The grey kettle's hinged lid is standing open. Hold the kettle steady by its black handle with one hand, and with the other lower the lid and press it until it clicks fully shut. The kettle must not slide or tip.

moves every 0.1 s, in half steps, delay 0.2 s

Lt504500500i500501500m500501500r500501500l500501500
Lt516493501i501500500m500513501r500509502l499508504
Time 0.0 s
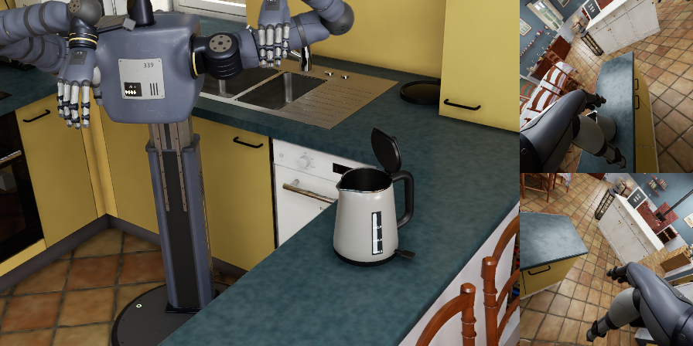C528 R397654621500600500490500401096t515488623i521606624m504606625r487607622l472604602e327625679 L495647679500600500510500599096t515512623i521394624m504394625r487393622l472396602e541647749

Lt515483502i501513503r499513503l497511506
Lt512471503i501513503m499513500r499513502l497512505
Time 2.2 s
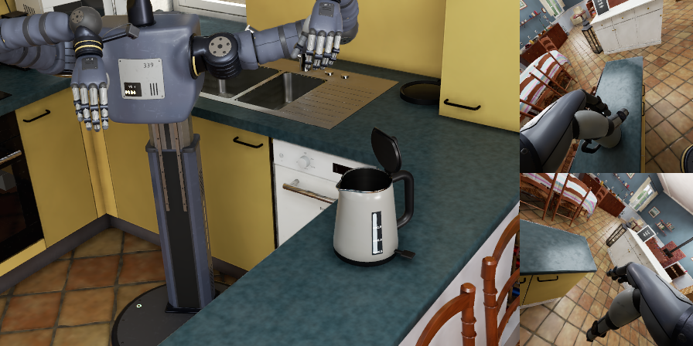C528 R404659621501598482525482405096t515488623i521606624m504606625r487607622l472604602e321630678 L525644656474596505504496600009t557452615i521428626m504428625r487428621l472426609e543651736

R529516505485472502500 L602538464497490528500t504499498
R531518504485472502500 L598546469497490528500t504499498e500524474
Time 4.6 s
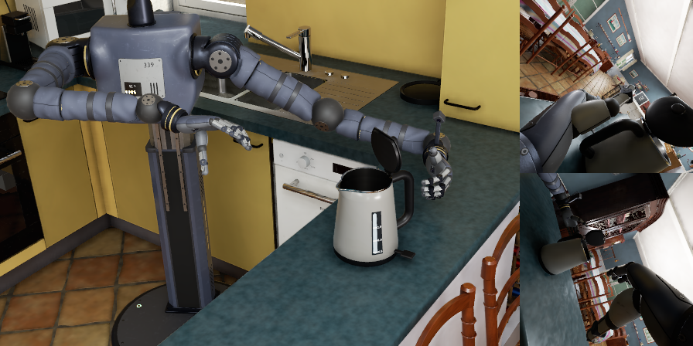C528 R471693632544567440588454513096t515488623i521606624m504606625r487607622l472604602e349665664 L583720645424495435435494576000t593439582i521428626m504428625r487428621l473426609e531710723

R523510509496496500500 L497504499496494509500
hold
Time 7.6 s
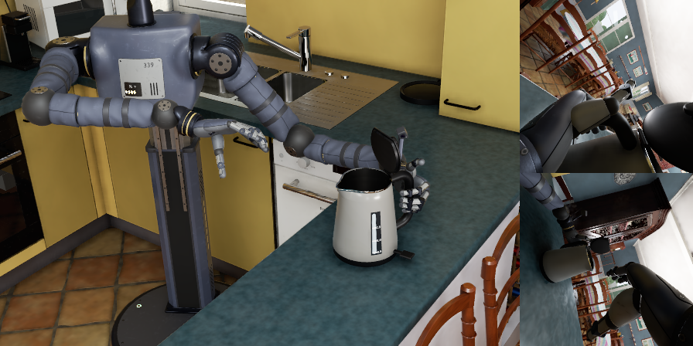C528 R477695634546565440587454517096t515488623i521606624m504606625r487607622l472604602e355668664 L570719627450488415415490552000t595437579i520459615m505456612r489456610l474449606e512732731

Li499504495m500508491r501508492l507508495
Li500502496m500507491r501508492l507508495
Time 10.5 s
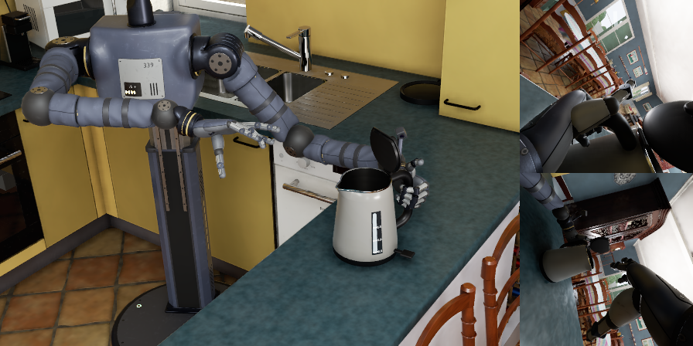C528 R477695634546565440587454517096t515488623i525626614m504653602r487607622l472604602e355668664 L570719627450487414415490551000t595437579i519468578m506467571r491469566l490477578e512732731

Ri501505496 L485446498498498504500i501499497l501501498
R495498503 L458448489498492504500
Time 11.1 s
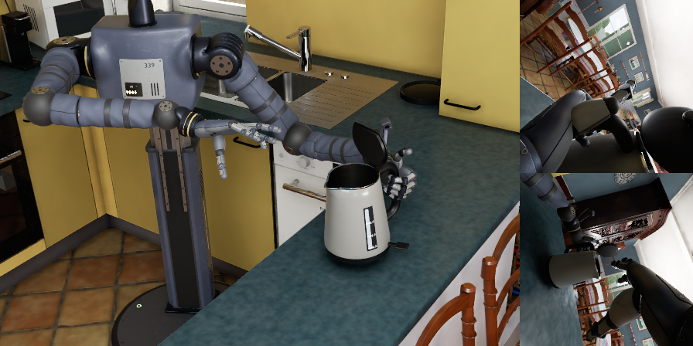C528 R478696634546565440587455517096t515488623i525631610m504653602r487607622l472604602e355668664 L558709622458486410411490544000t595437579i519468577m506467573r491469567l489478579e511733740

R499500503i501504496 L427488482496488505500e418554464
Ri501504496 L419490476497484507500
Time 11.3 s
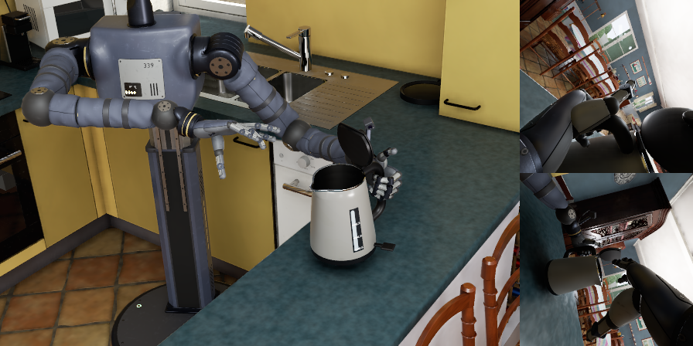C528 R478696634546565440587454517096t515488623i525633608m504653602r487607622l472604602e355668664 L551709620462486409409490540000t595437579i519467578m506467573r491469567l489478578e510733742

L408496470500482507500
Ri500504496 L404498471499482506500
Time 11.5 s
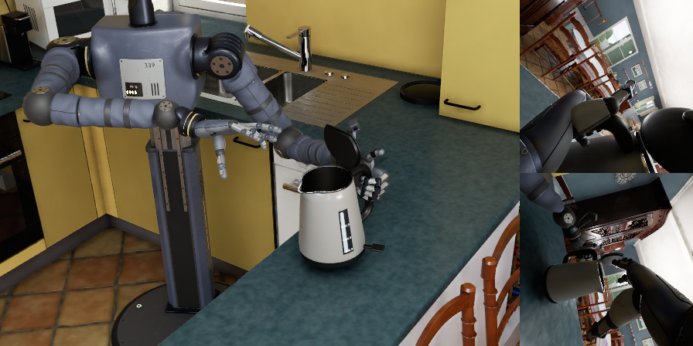C528 R478696634546565440587455517096t515488623i526634608m504653602r487607622l472604602e355668664 L543709618467486407407490534000t595437579i519467578m505467573r491469567l489478578e496741736

Ri500504496 L414510476499486506500
Ri500504496 L433520483497490507500
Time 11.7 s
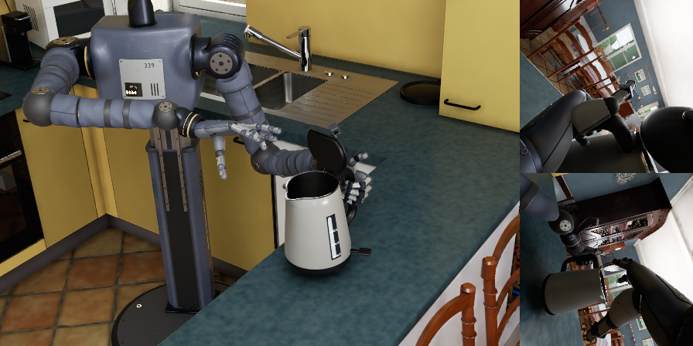C528 R478696633546565440587454517096t515488623i526635607m504653602r487607622l472604602e355668664 L533710614474486404404490528000t595437579i519467578m505467573r491469567l489478578e479746728

R500500507i500504496 L460526492498494504500
Ri501504496 L483524499501498502500
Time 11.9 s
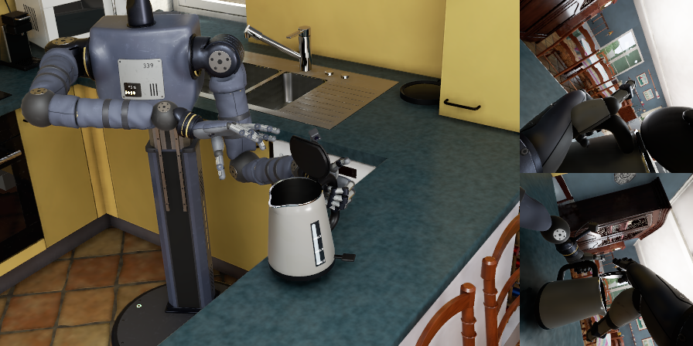C528 R477696634546565440587454517096t515488623i526636606m504653602r487607622l472604602e355668664 L526713612478486404403490524000t595437579i519467577m506467573r491469567l489478578e468748724

Ri501504496 L497518502504500500500
Ri501504495 L499514503504500500500
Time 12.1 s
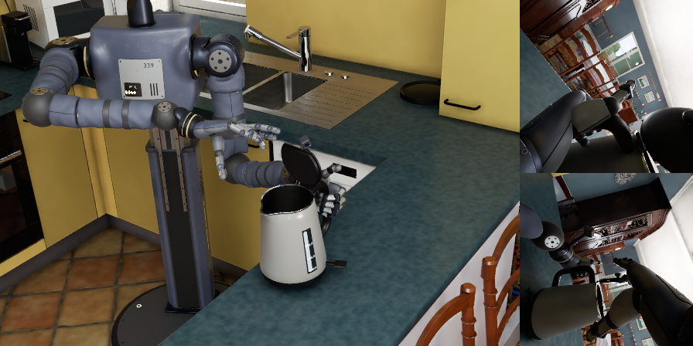C528 R478696634546565440587454517096t515488623i526638604m504653602r487607622l472604602e354669664 L524716612479487403403491522000t595437579i519467577m506467573r491469567l489478578e465748725

Ri500504495 L499514503504500500500
Ri500504495 L498510501504500500500
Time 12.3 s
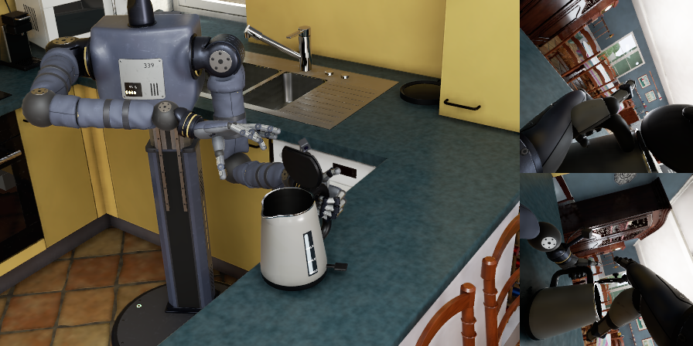C528 R478696634546565440587454517096t515488623i527640601m504653602r487607622l472604602e354669664 L524718612479488403403492522000t595437579i520467576m506466572r491469566l489478578e466748726

L497504499i500499498
hold
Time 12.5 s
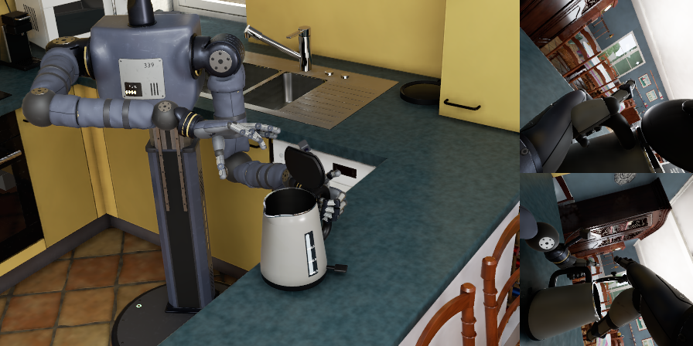C528 R478696634546565440587454517096t515488623i526640601m504653602r487607622l472604602e354669664 L524719612479489403403493522000t595437579i520467575m506466571r491469566l490478578e466748726

Ri500504495
hold
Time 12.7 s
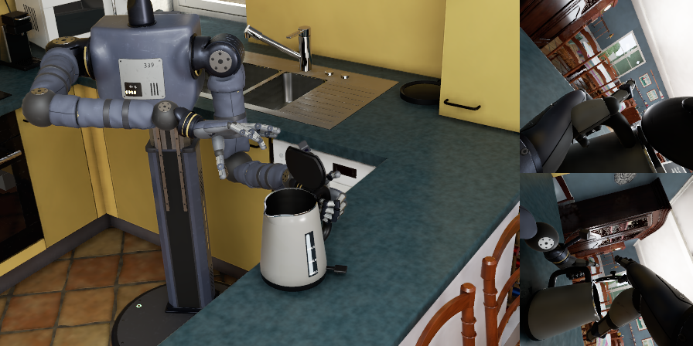C528 R478696634546565440587454517096t515488623i526642600m504653602r487607622l472604602e354669664 L524720612479490403403493522000t595437579i520466574m506466571r491469566l490478577e466748726

Ri501504495
Ri501504495 L497498499
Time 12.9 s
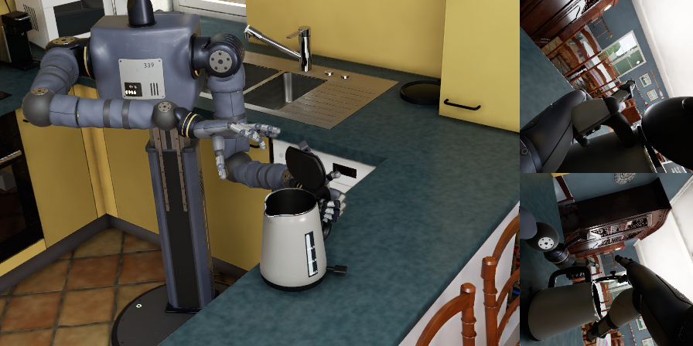C528 R478696634546565440587454517096t515488623i526643598m504653602r487607622l472604602e354669664 L524720612479490403403492522000t595437579i520466574m506466571r491469566l490478577e466748726

hold
R497498502i500501499
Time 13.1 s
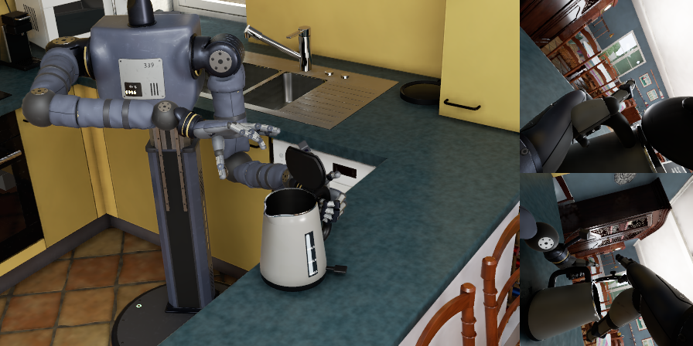C528 R478696634546565440587454517096t515488623i527645595m504653602r487607622l472604602e354669664 L524720612479490403403492522000t595437579i520466574m506466571r491469566l490478577e466748726

hold
Ri500499501
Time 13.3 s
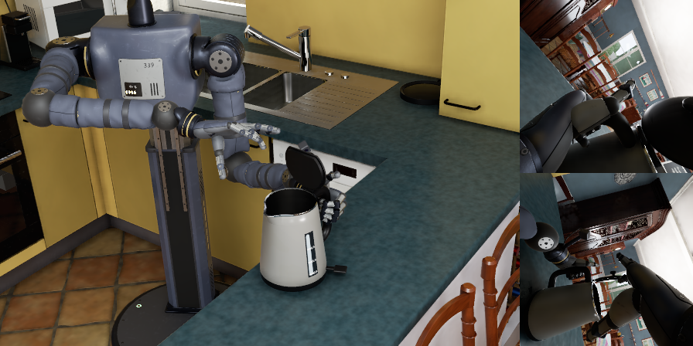C528 R477696634546565440587454517096t515488623i527647593m504653602r487607622l472604602e354669664 L524720612479490403403492522000t595437579i520466574m507466571r491469566l490478577e466748726

hold
Ri500499501
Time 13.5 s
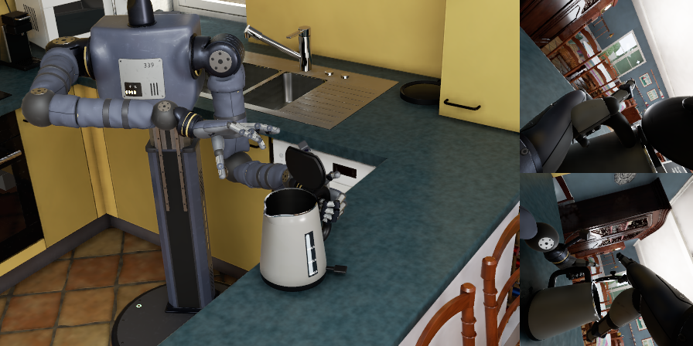C528 R477696634546565440587454517096t515488623i527646594m504653602r487607622l472604602e354669664 L524720612479490403403492522000t595437579i520466574m507466571r491469566l490478577e466748726

R501500494i500498502
R512504481
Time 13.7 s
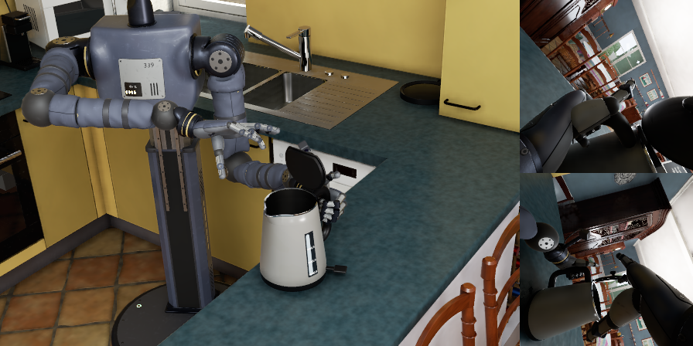C528 R477696634546565440587454517096t515488623i527645595m504653602r487607622l472604602e354669664 L524720612479490403403492522000t595437579i520466574m507466571r491469566l490478577e466748726

R524508466
R529510460500498500500
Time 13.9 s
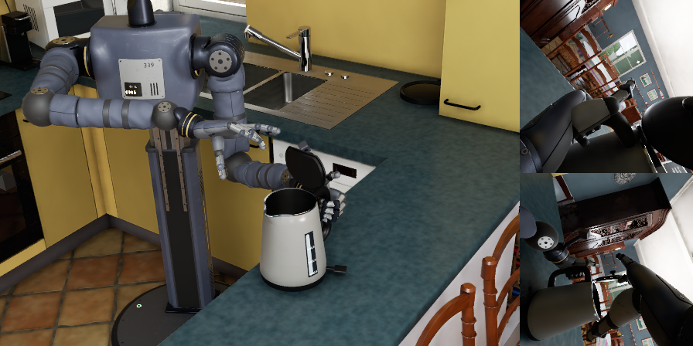C528 R478697632546565440587454517096t515488623i527644596m504653602r487607622l472604602e356668664 L524720612479490403403492522000t595437579i520466574m507466571r491469566l490478577e466748726

R529510460
R524508463499498498500
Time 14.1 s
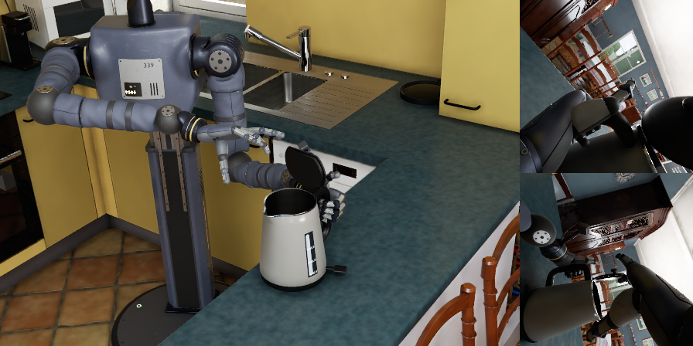C528 R482698628546566440587455518096t515488623i527644596m504653602r487607622l472604602e360667665 L524720612479490403403492522000t595437579i520466574m507466571r491469566l490478577e466748726

R520508471
R513504483
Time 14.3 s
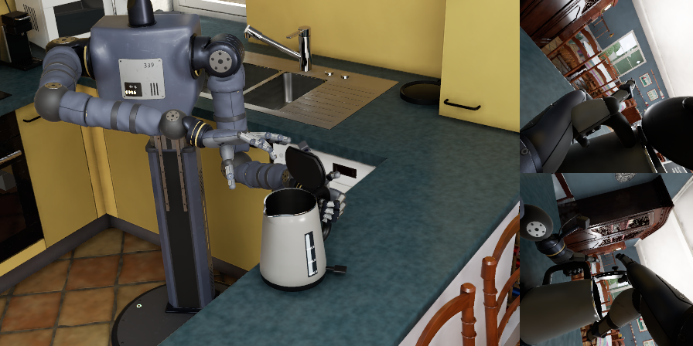C528 R485699624547565440587454519096t515488623i527644596m504653602r487607622l472604602e364665665 L524720612479490403403492522000t595437579i520466574m507466571r491469566l490478577e466748726

R505502492502500499500
R494506494508502497500
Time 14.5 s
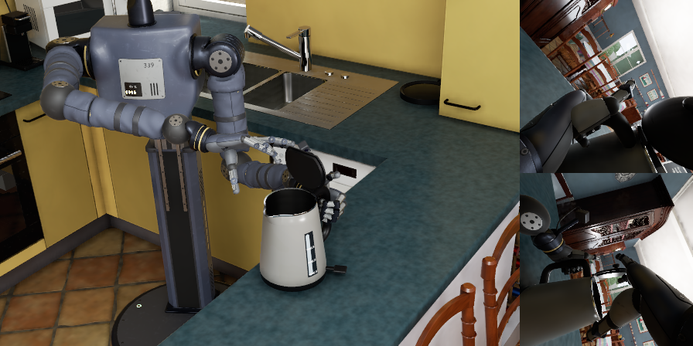C528 R486700622547565440587454519096t515488623i527644596m504653602r487607622l472604602e367665666 L524720612479490403403492522000t595437579i520466574m507466571r491469566l490478577e466748726

R489514493515504493500
R486522492524506490500
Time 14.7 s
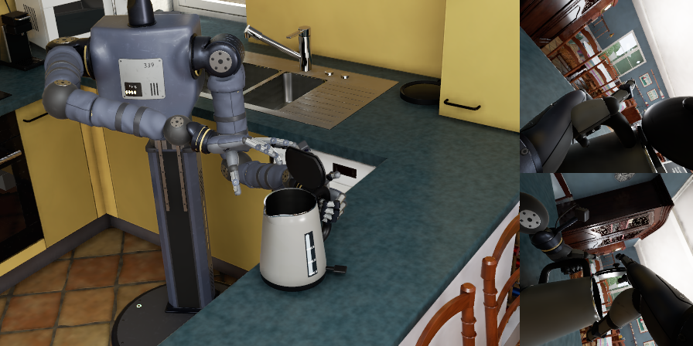C528 R486700621547566442587453517096t515488623i527644596m504653602r487607622l472604602e367665666 L524720612479490403403492522000t595437579i520466574m507466571r491469566l490478577e466748726

R486528492529506486500
R486532492532506487500
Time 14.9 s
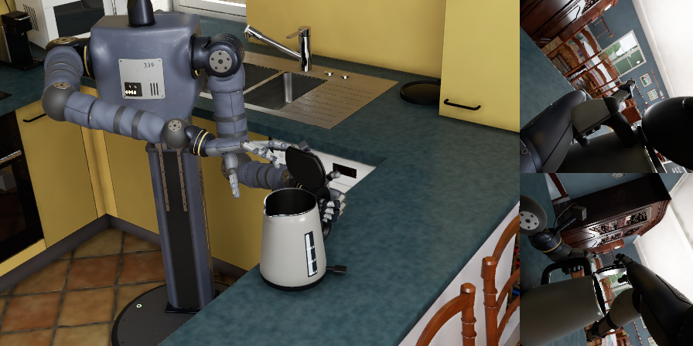C528 R485703620549569447585448511096t515488623i527644596m504654601r487607622l472604602e366668666 L524720612479490403403492522000t595437579i520466574m507466570r491469566l490478577e466748726

R491532496532506487500
R493532500532506487500
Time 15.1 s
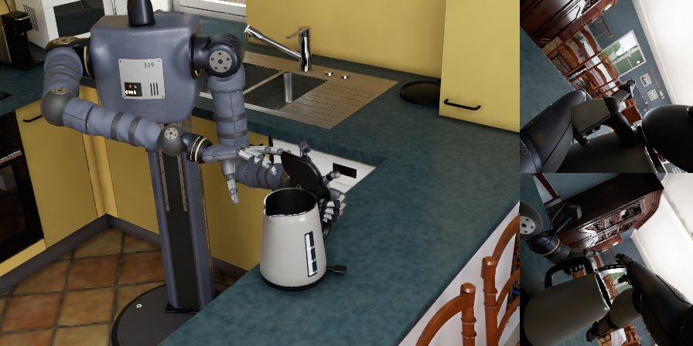C528 R484707620552572454582443503096t515488623i527644596m504654602r487607622l472604602e365671665 L524720612479490403403492522000t595437579i520466574m507466570r491469566l490478577e466748726

R490532504533504489500
R481520507532504491500
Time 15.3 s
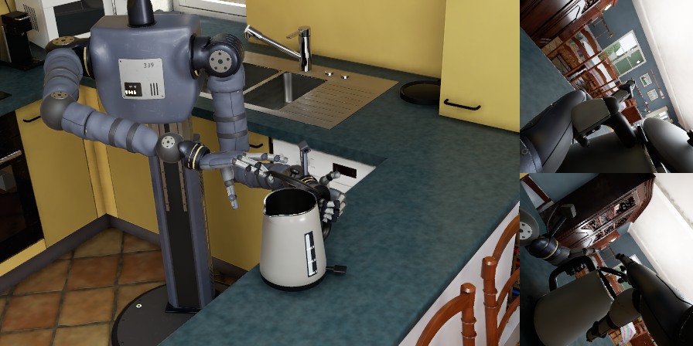C528 R483710620554575462579439494096t515488623i527644596m504654602r487606622l472604602e364674666 L524720612479490403403492522000t595437579i520466574m507466570r491469566l490478577e466748726

R474510507533506496500
R472508501535508499500
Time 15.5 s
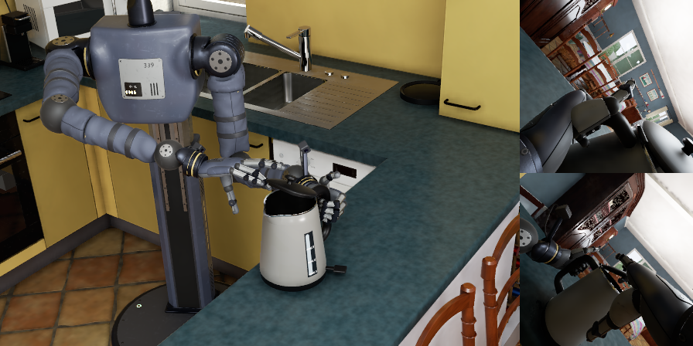C528 R482713621557577470577438485096t515488623i527644596m504654602r487606622l472604602e363674665 L524720612479490403403492522000t595437579i520466574m507466570r491469566l490478577e466748726

R479510492533508500500
R487520491527506502500
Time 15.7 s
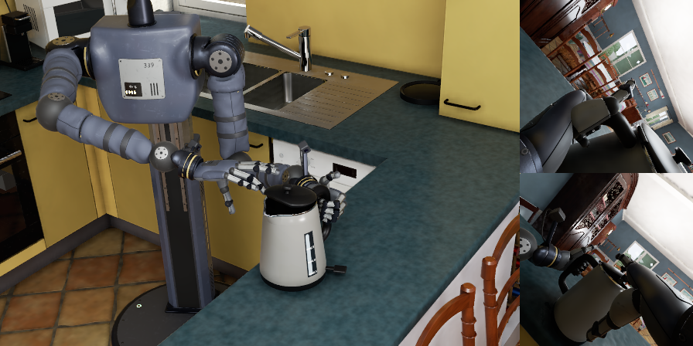C528 R479714622557580479576440475096t515488623i527644596m504654602r487606622l472604602e362670665 L524720612479490403403492522000t595437579i520466574m507466570r491469566l490478577e466748726

R497526495520504502500
R499530498512504500500e513510501
